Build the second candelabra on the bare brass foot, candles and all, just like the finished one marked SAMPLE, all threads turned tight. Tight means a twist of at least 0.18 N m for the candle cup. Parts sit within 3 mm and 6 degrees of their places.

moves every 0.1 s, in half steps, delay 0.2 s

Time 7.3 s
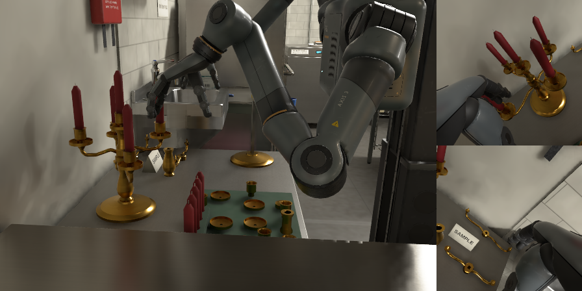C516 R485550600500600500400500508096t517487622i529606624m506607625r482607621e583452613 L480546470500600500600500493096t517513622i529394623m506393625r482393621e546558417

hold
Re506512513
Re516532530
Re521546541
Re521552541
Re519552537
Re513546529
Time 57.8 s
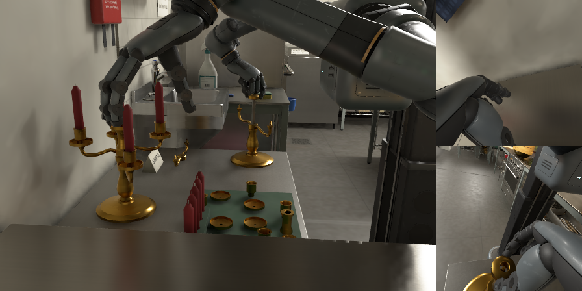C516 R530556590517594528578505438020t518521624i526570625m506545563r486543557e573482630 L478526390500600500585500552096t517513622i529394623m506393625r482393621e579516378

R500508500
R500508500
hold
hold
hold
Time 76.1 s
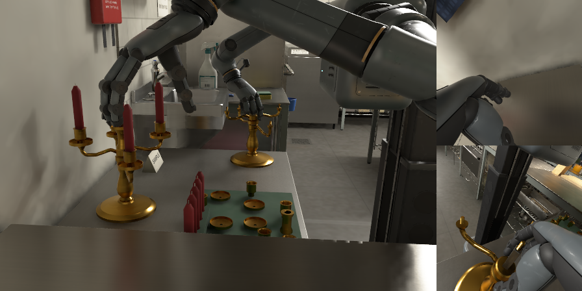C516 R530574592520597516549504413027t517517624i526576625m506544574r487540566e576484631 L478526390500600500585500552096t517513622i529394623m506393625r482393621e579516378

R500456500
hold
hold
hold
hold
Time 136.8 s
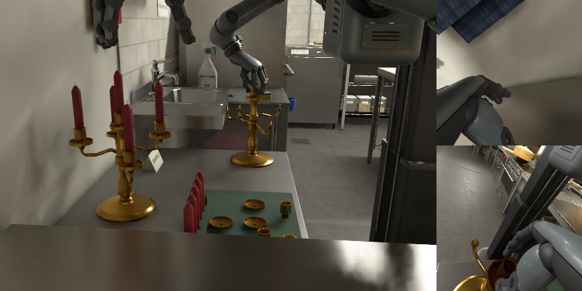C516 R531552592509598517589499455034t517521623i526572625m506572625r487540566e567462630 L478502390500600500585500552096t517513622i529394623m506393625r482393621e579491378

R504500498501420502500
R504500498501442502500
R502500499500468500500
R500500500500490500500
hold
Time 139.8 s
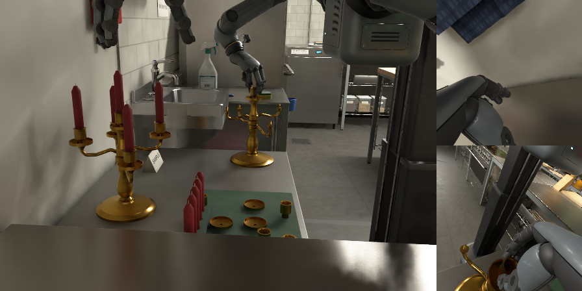C516 R531552593517598510547500412021t516528623i525565624m506566624r486542556e579459631 L478501390500600500585500552096t517513622i529394623m506393625r482393621e579491378

R501498502501606502500
R501498502501602502500e579462475
R500500500499596503500
R500500500499576503500
R500498500500556500500
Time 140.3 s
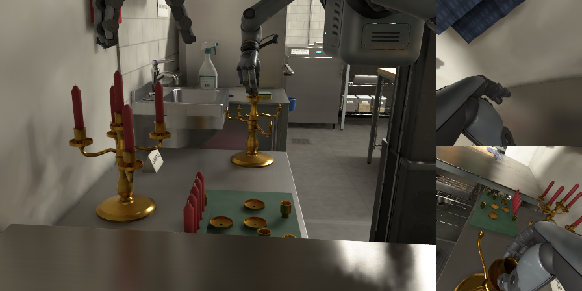C516 R531551593516598490445500417021t516528624i525565624m506566624r486543556e603446625 L478501390500600500585500552096t517513622i529394623m506393625r482393621e579491378

R498498501500530500500
Rt502513497i500495499
Rt501510497i500496499m500494498
Rt501512497i500495499m500493498
R498500501500500500500t501510497i500496499m500495498
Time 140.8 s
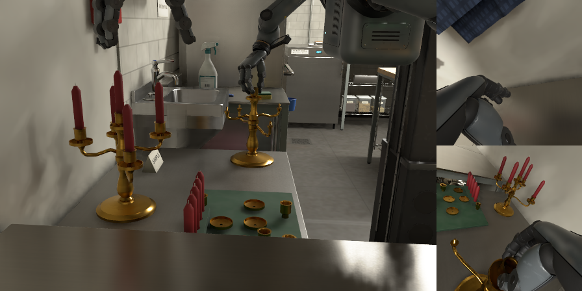C516 R531551592511598484419500441021t517528624i525565624m506566624r486543556e607443622 L478501390500600500585500552096t517513622i529394623m506393625r482393621e579491378

Rt500504500i500499500m500498500
R498500501500496500500t500499500i500501500m500501500
R498500501500474500500t500499500i500501500m500501500
R498500501500448500500t500499500i500502500m500502500
R497502499500424500500t500498500i500502500m500503500
R497502499500406500500t500494500i500505500m500505500r500499502
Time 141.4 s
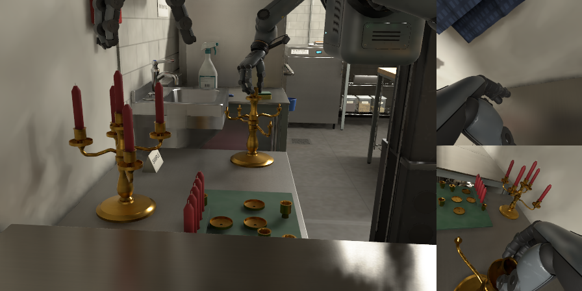C516 R531551593514598487432500426025t517526624i525567624m506568625r486543556e604446624 L478501390500600500585500552096t517513622i529394623m506393625r482393621e579491378

R497500497499398498500t500495500r500499505
R498500496501394497500m500502500r500499505
R498500496502392499500r500499506
R498500496500394500500r500499505
R501500497501392497500r500499504
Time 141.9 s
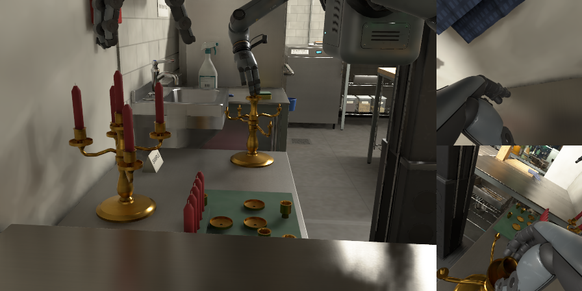C516 R531552592518598503519500402035t516521624i526572624m506573625r487541562e584455630 L478501390500600500585500552096t517513622i529394623m506393625r482393621e579491378

R501502497502390499500
R501502497502392499500r500500501e438524494
R503500497502392499500t500501500r500500501
R501498497502396499500
R503500497502404499500
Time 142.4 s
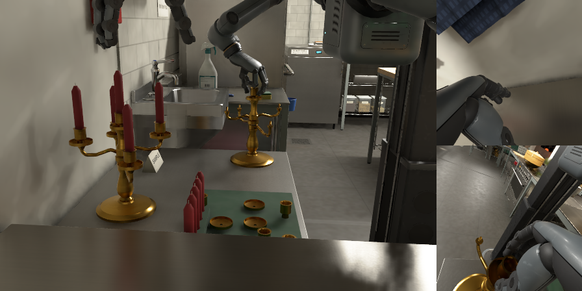C516 R530552592507598517593500464035t516521624i526572624m506573625r487540566e567463630 L478501390500600500585500552096t517513622i529394623m506393625r482393621e579491378

R503502497500420500500
R504500498500442500500
R502500499500468500500
hold
R500500500502498499500
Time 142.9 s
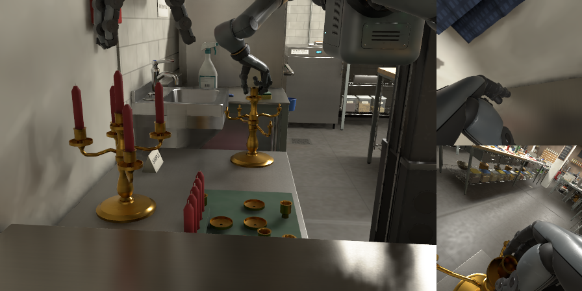C516 R530552592495598518596500527034t517522624i526572624m506573625r487540567e563466629 L478501390500600500585500552096t517513622i529394623m506393625r482393621e579491378

hold
hold
R503498503t500504500i500498500m500497500
R506498504t500506500i499492500m500491500
R506498504t500506500i499491500m500495500
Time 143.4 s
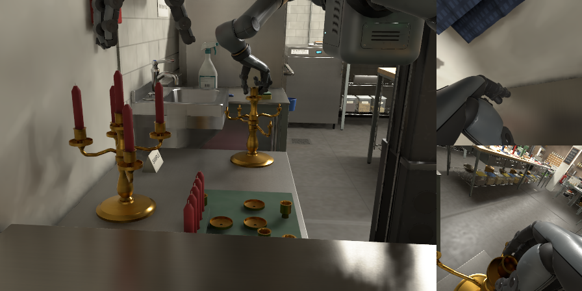C516 R530552592495598519596499528034t517522624i526572624m506573625r487540567e563466629 L478501390500600500585500552096t517513622i529394623m506393625r482393621e579491378

Rt500505500i500495500m500495500
Rt501503499i500500499m500499500
R500500500500504500500t501509497i500498499m500496498r500500498
R500500500500526500500t502515495i500495498m500494497r500500497
R500500500500552500500t502516495i499493498m500493497r500500497
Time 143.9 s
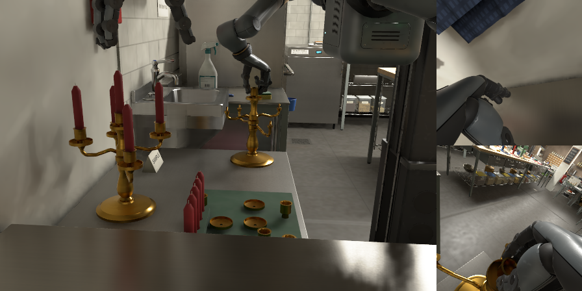C516 R531552592496598519596499527022t516526624i525565624m506566625r487540566e564466629 L478502390500600500585500552096t517513622i529394623m506393625r482393621e579491378

R500500500500578500500r500500497e512484501
R500498500498594501500t502515496r500500497
R498498501498602501500r500500497
R499498503500606500500r500500497
R501498502500606500500
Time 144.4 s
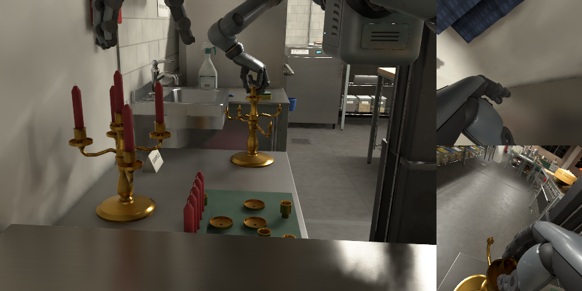C516 R531552592509598517590499456020t517528623i525564624m506565624r487540561e569462630 L478502390500600500585500552096t517513622i529394623m506393625r482393621e579491378

R501498502500606500500r500501497
R501498502498608501500
R501498502499606503500
R501498502501606502500r500501499
R501498502501608502500
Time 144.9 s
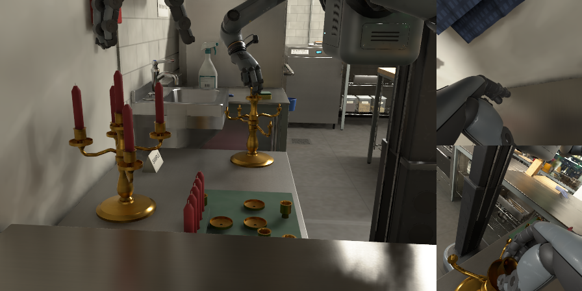C516 R531552592519598501511499401020t516528623i525564624m506565624r487541557e586455630 L478501390500600500585500552096t517513622i529394623m506393625r482393621e579491378

R503498501501602502500e580462474
R503498501500594500500
R503498501499576503500
R503498501499558503500
R500498500500532500500
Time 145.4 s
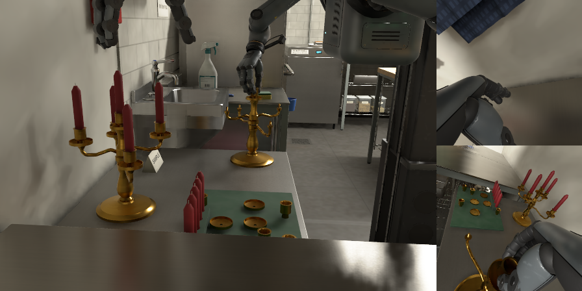C516 R531552593513598486429499430020t516528623i525565624m506565624r487542557e605445624 L478501390500600500585500552096t517513622i529394623m506393625r482393621e579491378

R500498500
hold
hold
R500498500501500502500
hold
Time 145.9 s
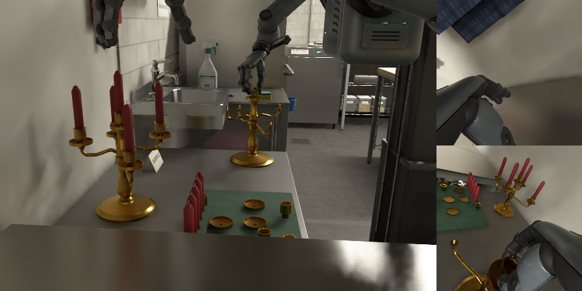C516 R531552593511598484420499441020t516528623i525565624m506565624r487542557e607443622 L478501390500600500585500552096t517513622i529394623m506393625r482393621e579491378

Rt501507499i500497500m500496499
Rt501500500i500500501m500499500
R500498500500486500500t500499500i500501500m500501500
R500500500500460500500t500499500i500502500m500502500
R500500500499434498500t500498499i500502499m500502499
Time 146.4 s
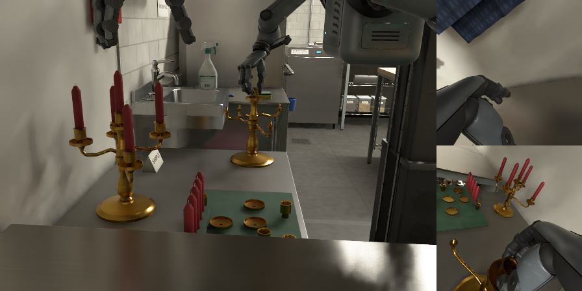C516 R531551593510598485422499438023t517526623i525566625m506566625r487542557e607444622 L478501390500600500585500552096t517513622i529394623m506393625r482393621e579491378

R497500499501414497500t500497500i500503500m500503500
R497502499502402499500t500496500i500503500m500504500
R497502499500396500500m500503500r500499502
R498500496499392498500i500502500r500499505
R500498496501394497500i500502500r500499505
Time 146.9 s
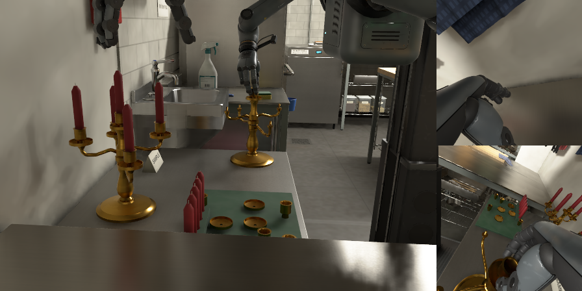C516 R531552593518598496481499402031t517523623i526570624m506571624r487542557e595450628 L478501390500600500585500552096t517513622i529394623m506393625r482393621e579491378

R501500497502394499500r500499506
R501500497502392499500r500500505
R501500497502392499500r500500504
R501500497502394499500e444520493
R503500497500394500500
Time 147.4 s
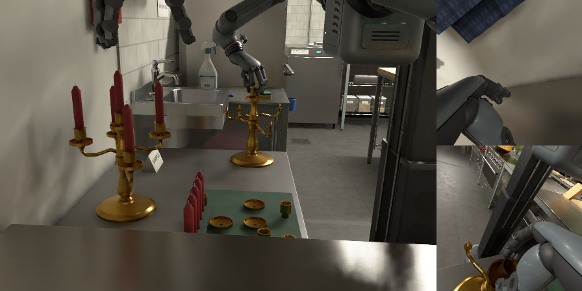C516 R531552593512598514579499439033t517522623i526572624m506572624r487540566e572462631 L478501390500600500585500552096t517513622i529394623m506393625r482393621e579491378

R503500497500400500500
R504500498502412499500
R504500498503430501500
R502500499501456502500
R502502499500480500500
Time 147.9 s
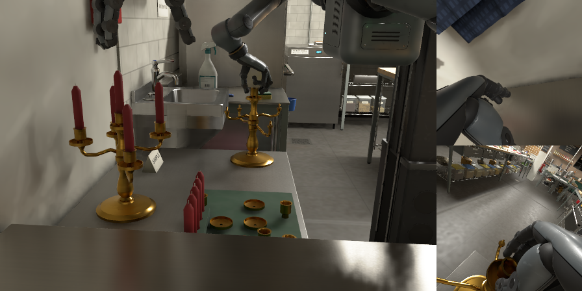C516 R531552592499598519599499514033t517522623i526572624m506572624r487540567e564465629 L478502390500600500585500552096t517513622i529394623m506393625r482393621e579491378

hold
hold
hold
Rt500505500i500495500m500495500
Rt500507500i499493500m500493500
R501498502t500504500i500498500m500499500
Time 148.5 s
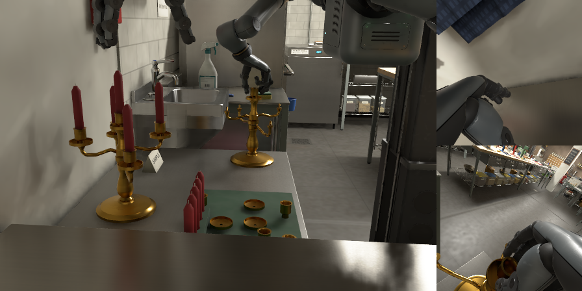C516 R531552592496598519596499528033t517522623i526572624m506572624r487540567e563466629 L478501390500600500585500552096t517513622i529394623m506393625r482393621e579491378

Rt501509498i500497499m500498499r500500497
R500500500t502514496i500495498m500496498
Rm500495498r500500497
Rt501513497i500494499m500494499r500500497
Rr500500497
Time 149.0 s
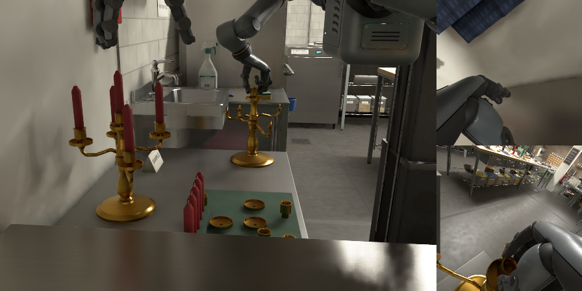C516 R531552592496598519596499528021t517528623i525566624m506567624r487540564e563466629 L478502390500600500585500552096t517513622i529394623m506393625r482393621e579491378

Rt501513497r500500497
Rm500495498r500500497
Rt501514496
Rr500501498
R503500501500514500500
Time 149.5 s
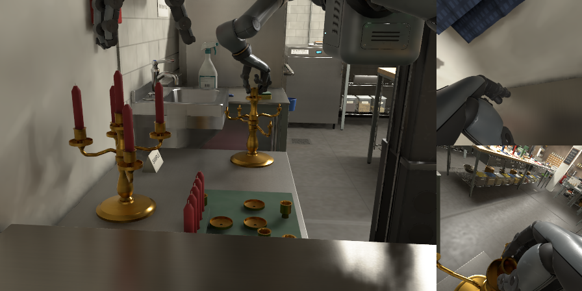C516 R531552592496598519596499528021t517528623i525565624m506566624r487540559e563466629 L478502390500600500585500552096t517513622i529394623m506393625r482393621e579491378

R501500502500538500500
R501500502500564500500r500501499e510486502
R501500502500586500500
R501500502500600500500
R501500502498606501500
